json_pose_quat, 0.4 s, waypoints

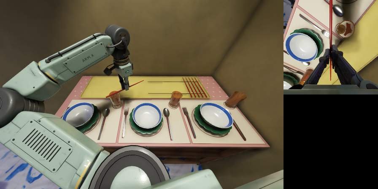R 630 -29 180, 0 -1 -100, 93 36 0, 5. Base. Head -14 47. Camera 234 -19 534, 66 -17 -73, -24 -97 0
{"arm": {"position": [0.630, -0.029, 0.180], "rotation": [0.003, 0.567, 0.824, -0.001], "gripper": 0.005}, "base": [0.000, 0.000, 0.000], "head": [-0.245, 0.821]}

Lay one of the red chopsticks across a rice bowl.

{"arm": {"position": [0.606, 0.119, 0.176], "rotation": [-0.001, 0.687, 0.727, 0.000], "gripper": 0.000}, "head": [-0.246, 0.821]}
